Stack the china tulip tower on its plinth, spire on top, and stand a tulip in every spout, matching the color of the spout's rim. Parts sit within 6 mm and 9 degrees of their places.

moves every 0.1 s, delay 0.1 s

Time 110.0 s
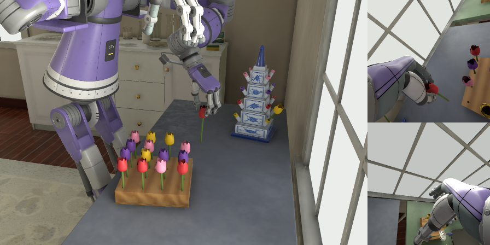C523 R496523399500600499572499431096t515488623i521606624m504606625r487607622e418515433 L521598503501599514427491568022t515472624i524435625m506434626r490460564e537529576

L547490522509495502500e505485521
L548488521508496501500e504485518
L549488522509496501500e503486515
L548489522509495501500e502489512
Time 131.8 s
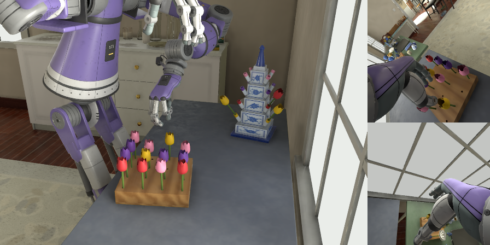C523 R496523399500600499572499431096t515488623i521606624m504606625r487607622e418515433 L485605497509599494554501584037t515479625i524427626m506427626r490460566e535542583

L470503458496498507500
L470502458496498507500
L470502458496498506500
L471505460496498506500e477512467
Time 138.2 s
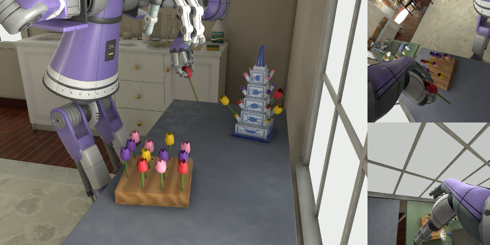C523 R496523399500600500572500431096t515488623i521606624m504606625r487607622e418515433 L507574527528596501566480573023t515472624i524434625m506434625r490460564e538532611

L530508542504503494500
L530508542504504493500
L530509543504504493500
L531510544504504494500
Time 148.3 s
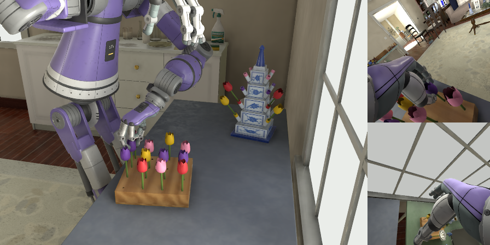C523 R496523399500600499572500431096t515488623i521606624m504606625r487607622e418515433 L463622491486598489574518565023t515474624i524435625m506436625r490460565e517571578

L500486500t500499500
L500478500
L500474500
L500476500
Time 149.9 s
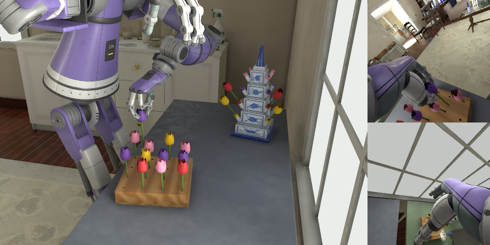C523 R496523399500600500572500431096t515488623i521606624m504606625r487607622e418515433 L472599500494599491575511565023t515473624i524435625m506436625r490460564e528558584

L532475533504500492500
L534475534504500492500
L533476534504500493500
L533475534504500493500
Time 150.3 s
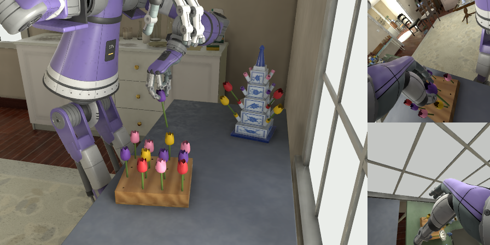C523 R496523399500600500572500431096t515488623i521606624m504606625r487607622e418515433 L487588515506600496575499566023t515473624i524435625m506436625r490460564e534547597

L533475534504500492500
L534475534503501492500e502471534
L534476534503501492500
L534477534504500492500
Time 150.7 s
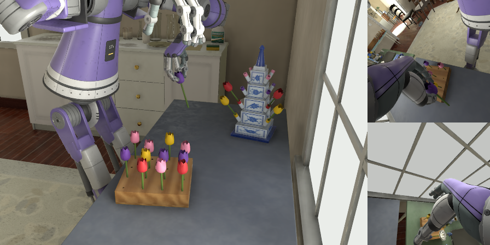C523 R496523399500600500572500431096t515488623i521606624m504606625r487607622e418515433 L501577529517599500575487565023t515473624i524435625m506436625r490460564e536536612

L534478535504500492500
L534481535504500492500
L536483536504500492500
L537489537504500492500
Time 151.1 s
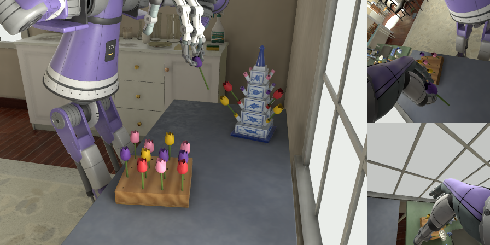C523 R496523399500600500572500431096t515488623i521606624m504606625r487607622e418515433 L516568544528596504573476564023t515473624i524435625m506436625r490460564e533527627

L537497537504500492500
L536507535504500493500
L534515531503499494500
L527520522502499496500e488498516
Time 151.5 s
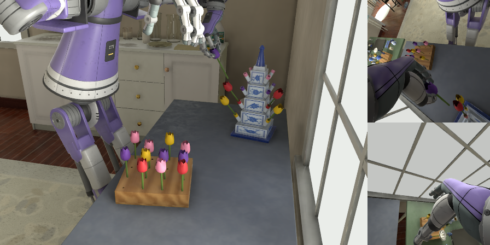C523 R496523399500600500572500431096t515488623i521606624m504606625r487607622e418515433 L532566560539592508570465563023t515473624i524435625m506436625r490460564e526524640

L519520513501500497500
L513516506
L508512503
L504506501
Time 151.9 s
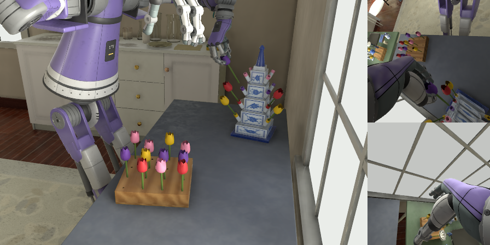C523 R496523399500600500572500431096t515488623i521606624m504606625r487607622e418515433 L542574566543590510568461562023t515473624i524435625m506436625r490460564e523524645

hold
L500500500
hold
hold
L501502500
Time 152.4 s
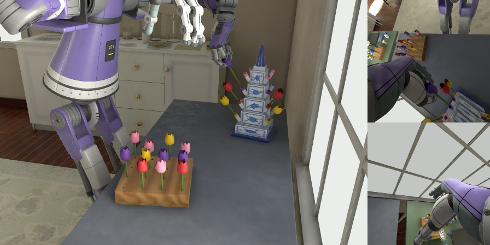C523 R496523399500600499572500431096t515488623i521606624m504606625r487607622e418515433 L543576567543590510568461562023t515473624i524435625m506436625r490460564e523525645

L503504500
L503504500
L503504500
L503504500
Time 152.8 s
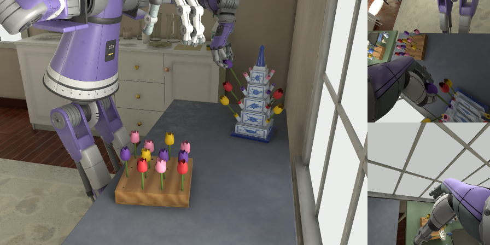C523 R496523399500600499572500431096t515488623i521606624m504606625r487607622e418515433 L544577567543590510568461562023t515473624i524435625m506436625r490460564e523525645

L502503501
L501502501
L501503501
L502504501
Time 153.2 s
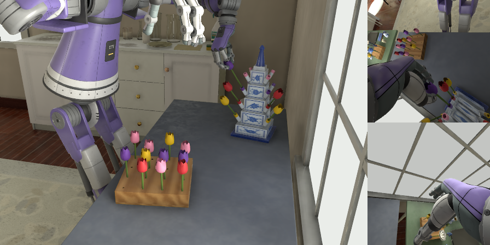C523 R496523399500600499572500431096t515488623i521606624m504606625r487607622e418515433 L545578567543590510568461562023t515473624i524435625m506436625r490460564e523525645

L503504501
L503504501
L503504501
L503504501
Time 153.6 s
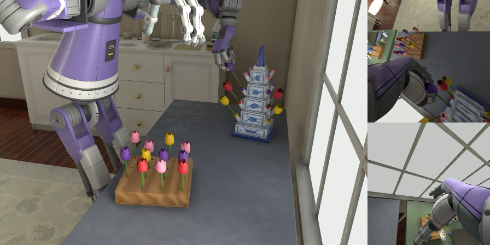C523 R496523399500600499572500431096t515488623i521606624m504606625r487607622e418515433 L546580567543590510568461562023t515473624i524435625m506436625r490460564e523526645

L503505501
L503505501
L503504501
L503504501
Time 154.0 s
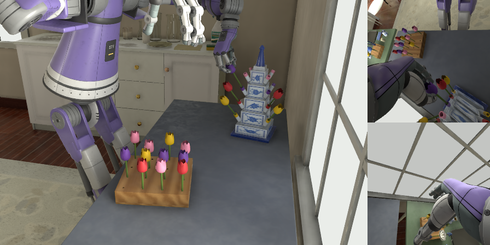C523 R496523399500600499572500431096t515488623i521606624m504606625r487607622e418515433 L547582568543590510568461562023t515473624i524435625m506436625r490460564e522526645

L503505501
L503505501
L502504501
L501502500
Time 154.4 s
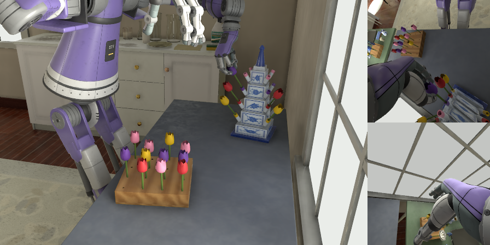C523 R496523399500600499572500431096t515488623i521606624m504606625r487607622e418515433 L548584568543590510568461562023t515473624i524435625m506436625r490460564e522527645

hold
hold
hold
Lm501500500
Lt500502500i500497500m500496500r500500501
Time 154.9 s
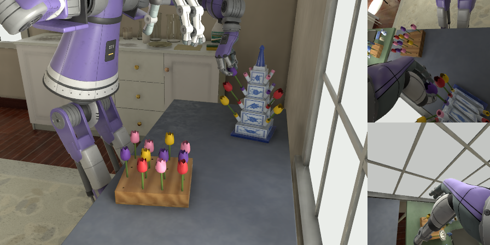C523 R496523399500600499572500431096t515488623i521606624m504606625r487607622e418515433 L549584568543590510568461562023t515473624i524435625m506436625r490460564e522527645

L501500500t500505500i500494500m500493500
Lt500505500i500493500m500492500r500500502
hold
hold
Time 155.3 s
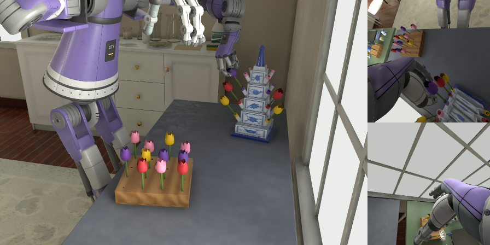C523 R496523399500600499572500431096t515488623i521606624m504606625r487607622e418515433 L549584568543590510568461562034t515478624i524429625m506429625r490460566e523527644

hold
L500501500
L498497500
L494490498
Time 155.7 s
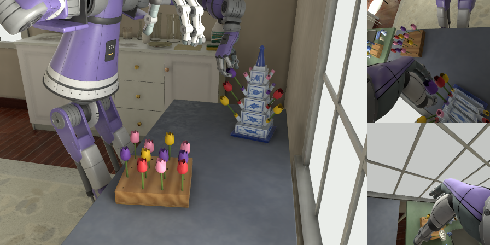C523 R496523399500600499572500431096t515488623i521606624m504606625r487607622e418515433 L549585568543590510568461562036t515478624i524428625m507427625r490460566e523527644

L487482494500500501500
L478476488500500502500
L472483478499501503500
L469498469499502505500
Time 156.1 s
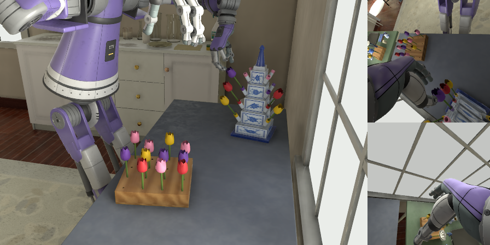C523 R496523399500600499572500431096t515488623i521606624m504606625r487607622e418515433 L542576565542590510568462562036t515478624i524428625m507427625r490460566e523526644

L468511463499502507500
L468516461498502508500e517513468
L468517461498502508500e515513467
L468517461498503507500e514516465
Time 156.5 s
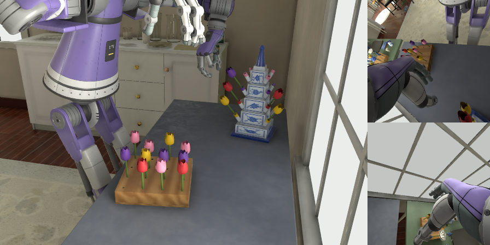C523 R496523399500600499572500431096t515488623i521606624m504606625r487607622e418515433 L528581549533594507574470561036t515478624i524428625m507427625r490460566e530530633

L467518461498503508500e511519463
L468517461498502508500e508520462
L468516460497502508500e506519461
L468517462497503508500
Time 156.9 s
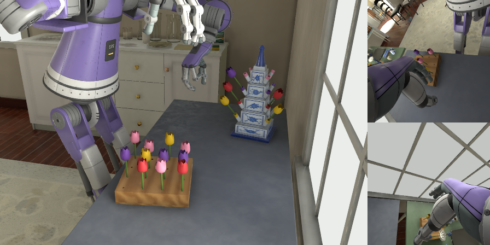C523 R496523399500600499572499431096t515488623i521606624m504606625r487607622e418515433 L513588532522597504579480559036t515478624i524428625m507427625r490460566e535538616

L469517462498503507500
L468517461498502507500
L468517461498502507500
L468517461497502507500
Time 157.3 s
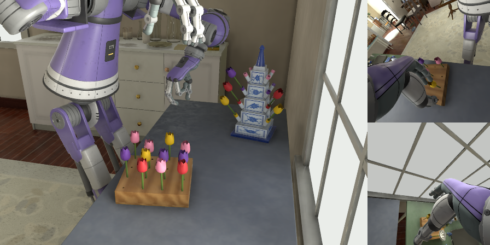C523 R496523399500600499572499431096t515488623i521606624m504606625r487607622e418515433 L499596516511599501582490556036t515478624i524428625m507427625r490460566e535546599

L468517461498502508500
L469517462498502508500
L470518463497503507500e484515464
L474519468497502506500
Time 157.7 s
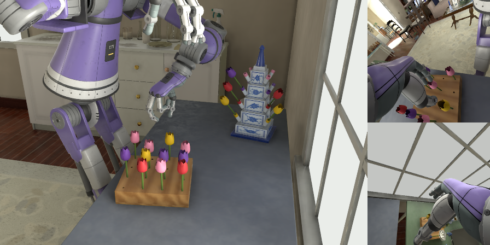C523 R496523399500600499572500431096t515488623i521606624m504606625r487607622e418515433 L485603499500600499585501553036t515478624i524428625m507427625r490460566e530555582

L480519476498501504500
L487518486499501503500
L495512494
hold
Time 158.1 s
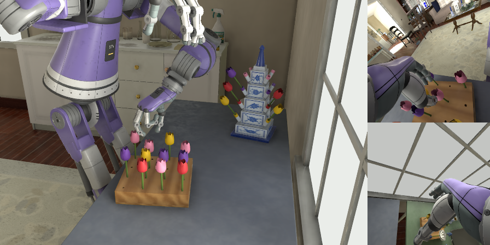C523 R496523399500600499572500431096t515488623i521606624m504606625r487607622e418515433 L477611490493600497586507551036t515478624i524428625m507427625r490460566e523561572

hold
hold
hold
L500506499
L500512499
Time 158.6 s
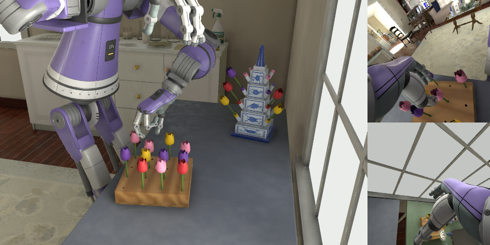C523 R496523399500600499572500431096t515488623i521606624m504606625r487607622e418515433 L477612490494600497586507551036t515478624i524428625m507427625r490460566e522561572

L500518499
L500521500
L499519500
L499514500
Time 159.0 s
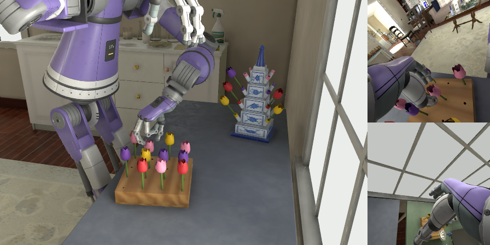C523 R496523399500600499572500431096t515488623i521606624m504606625r487607622e418515433 L477619490494600497586507551036t515478624i524428625m507427625r490460566e520564572

L500507500
hold
hold
Lt500497500i500501500m500503500
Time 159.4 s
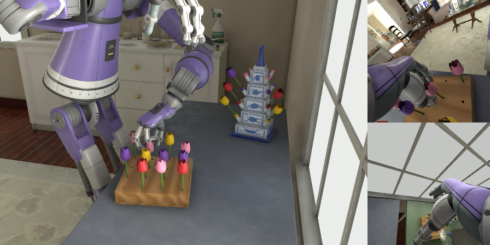C523 R496523399500600499572500431096t515488623i521606624m504606625r487607622e418515433 L477622490494600497586507551036t515478624i524428625m507427625r490460566e519566572

Lt500495500i500507500m500508500
Li500510500m500505500
Lt500496500i500506500m500505500
Lt500497500i500504500m500505500
Lt500499500i500499500m500501500
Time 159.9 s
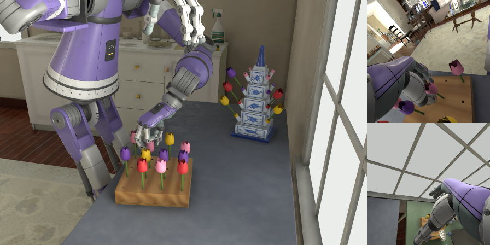C523 R496523399500600499572500431096t515488623i521606624m504606625r487607622e418515433 L477622490494600497586507551025t515474624i524435625m507433625r490460566e519566572

Li499500500r500500499
Lr500500498
Lt500498500i500502500m500501500
hold
L500499500
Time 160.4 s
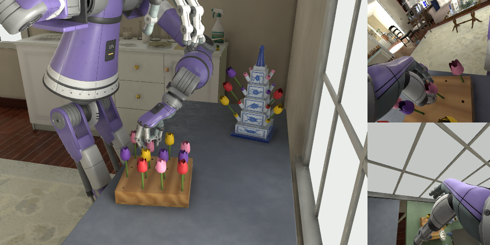C523 R496523399500600499572500431096t515488623i521606624m504606625r487607622e418515433 L477622490494600497586507551024t515473624i523435625m507435625r490460565e519566572

L500493500
L500486499
L500478499
L500474500
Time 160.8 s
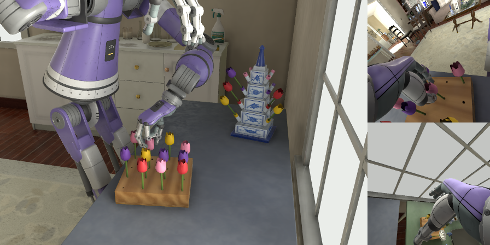C523 R496523399500600500572500431096t515488623i521606624m504606625r487607622e418515433 L477619490494600496585507551023t515473625i524436625m507435626r490460564e520565572

L500477501
L500483500500500500500t500497499i499502499m500502499
L500491500
Li500502500e503496499
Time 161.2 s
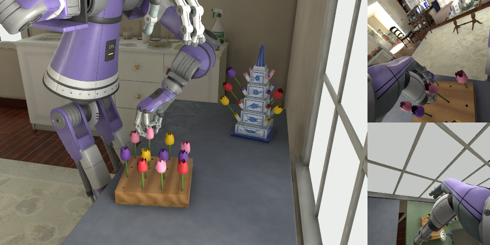C523 R496523399500600500572500431096t515488623i521606624m504606625r487607622e418515433 L477610490494600496586507551022t515473625i524436625m507435626r490460564e522561572

L500500500t501498500
hold
L500498500
L500492500
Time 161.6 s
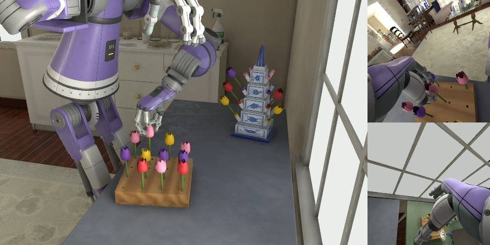C523 R496523399500600500572500431096t515488623i521606624m504606625r487607622e418515433 L477609490494600496586507551022t515473624i524437626m507436625r490460564e523560571

L501483500
L503471503500499499500
L505461507500499498500
L511457515501498496500
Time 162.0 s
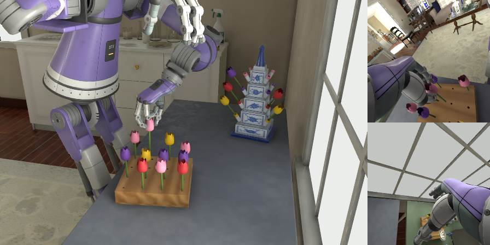C523 R496523399500600500572500431096t515488623i521606624m504606625r487607622e418515433 L477602490495600496585507552021t516473625i524437626m507436625r490460564e525557572

L517457522502497494500
L521460526502496493500
L522461529502495492500e517469523
L522462529502496492500e515468523
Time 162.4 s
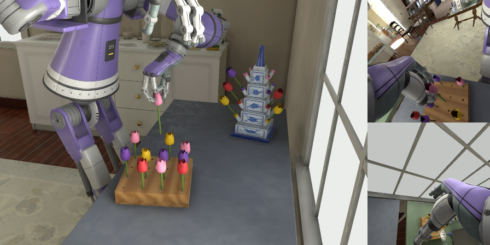C523 R496523399500600500572500431096t515488623i521606624m504606625r487607622e418515433 L484584498503600498583499555021t516473625i524437626m507436625r490460564e532547578

L523462529502496492500
L523464530503495492500
L524465530503495492500
L525467532502496492500
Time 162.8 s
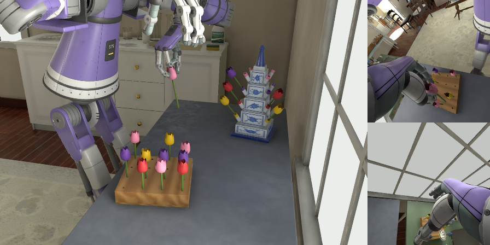C523 R496523399500600500572500431096t515488623i521606624m504606625r487607622e418515433 L495568511515599501578488561021t516473625i524437626m507436625r490460564e538534588

L527470534502496492500
L529474536503495491500
L530478538503495491500
L531484538502495491500
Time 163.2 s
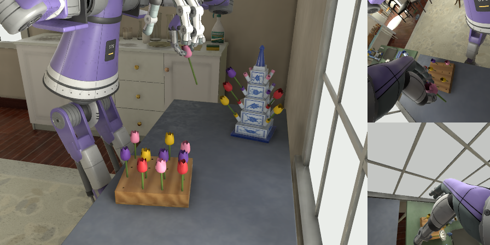C523 R496523399500600500572500431096t515488623i521606624m504606625r487607622e418515433 L507555526527596505572477566021t516473625i524437626m507436625r490460564e540524602

L532490540502495491500e491488544
L532497540503495491500e489493544
L532502541503496491500e485497544
L533505541502496492500e481499544
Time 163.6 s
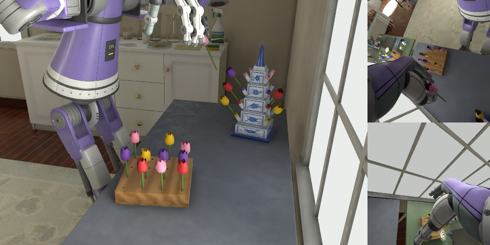C523 R496523399500600500572500431096t515488623i521606624m504606625r487607622e418515433 L521550543539591509563466570021t516473625i524437626m507436625r490460564e536520620

L533507540502495492500
L532512538502495493500
L531514534502497493500
L525517524502498495500
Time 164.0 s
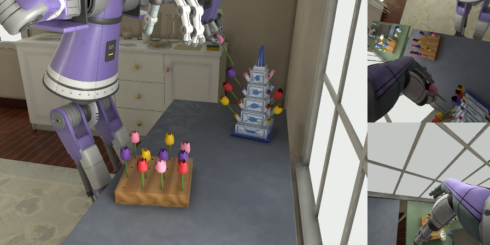C523 R496523399500600500572500431096t515488623i521606624m504606625r487607622e418515433 L535553560549586514554458573021t516473625i524437626m507436625r490460564e528520639

L519519514
L512516506
L508512503
L504507502
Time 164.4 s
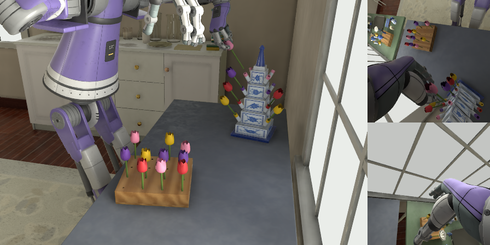C523 R496523399500600500572500431096t515488623i521606624m504606625r487607622e418515433 L544561567552584517551454573021t516473625i524437626m507436625r490460564e522522646

hold
hold
hold
L500501500
L500502501
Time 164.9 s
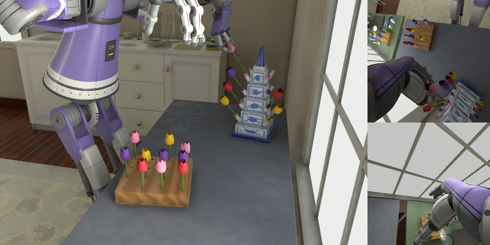C523 R496523399500600499572500431096t515488623i521606624m504606625r487607622e418515433 L545562567552584517550454573021t516473625i524437626m507436625r490460564e522522646

L500504502
L501505503
L501504503
L502503502
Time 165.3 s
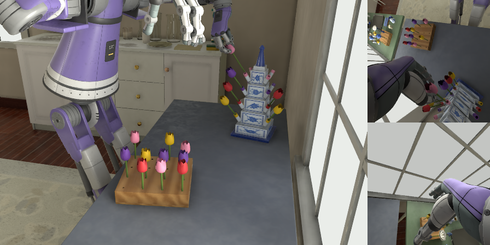C523 R496523399500600500572500431096t515488623i521606624m504606625r487607622e418515433 L545564568552584517551454573021t516473625i524437626m507436625r490460564e521522647

L502503501
L502503500
L502503500
L502504501
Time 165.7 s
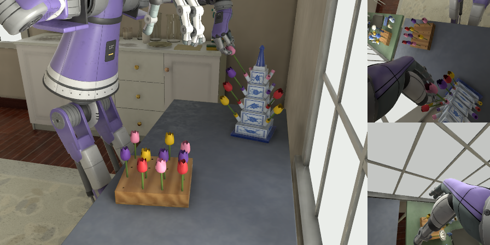C523 R496523399500600499572500431096t515488623i521606624m504606625r487607622e418515433 L546565569552584517550454573021t516473625i524437626m507436625r490460564e521523647

L503504502
L503504502
L503505501
L503505501
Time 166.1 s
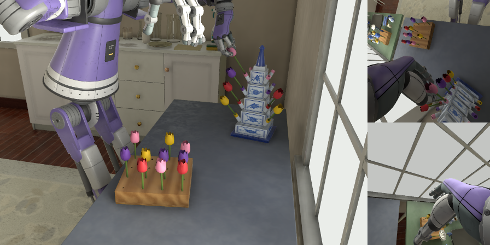C523 R496523399500600499572500431096t515488623i521606624m504606625r487607622e418515433 L547566569552584517551454573021t516473625i524437626m507436625r490460564e521523647

L503504501
L503504501
L503505501
L503505501
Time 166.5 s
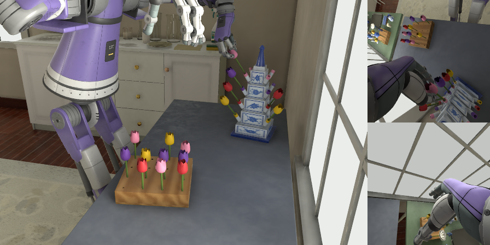C523 R496523399500600499572500431096t515488623i521606624m504606625r487607622e418515433 L548568570552584517551454573021t516473625i524437626m507436625r490460564e520523648

L503504501
L503504501
L502503501
hold
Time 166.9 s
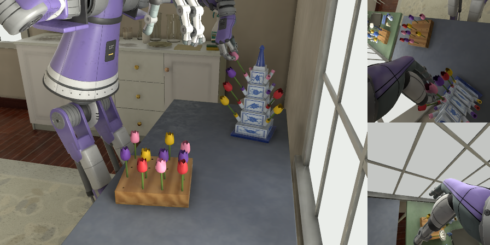C523 R496523399500600499572500431096t515488623i521606624m504606625r487607622e418515433 L550570570552584517551454573021t516473625i524437626m507436625r490460564e520524648

hold
L500500500
hold
Lt500499500
L500501500t500501500i500501500
Li500499500m500499500
Lt500502500i500498500m500498500
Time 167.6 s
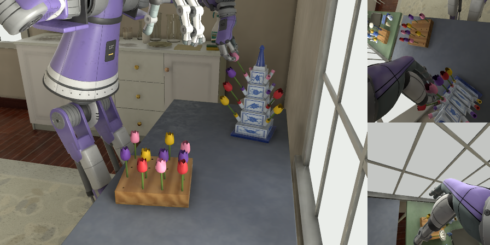C523 R496523399500600499572500431096t515488623i521606624m504606625r487607622e418515433 L550571570552584517550454573022t515473625i524437626m507437625r490460564e520524648

Lt500502500i500497500m500497500
Lt500503500i500496500m500496500
Lt500505500i500492500m500493500r500500501
hold
